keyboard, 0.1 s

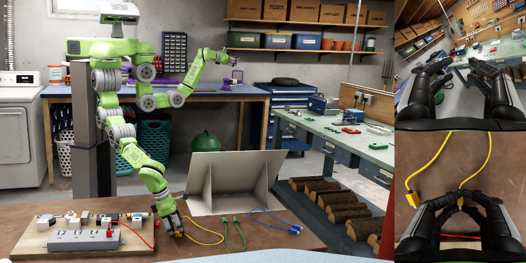R -48 702 1186, 37 93 4, 11 0 -99, 0, tips 18 -1 142, 18 10 143, -18 8 145, -18 -9 145. L 237 140 2293, 75 10 65, 53 48 -70, 29, tips 18 23 147, 18 -23 146, -18 -23 146, -18 23 146. Base. Camera 726, 1 26 97, 100 -4 0

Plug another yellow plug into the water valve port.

R> thumb 0 -11 3 index 0 9 3 middle 0 10 4 ring 0 -10 4
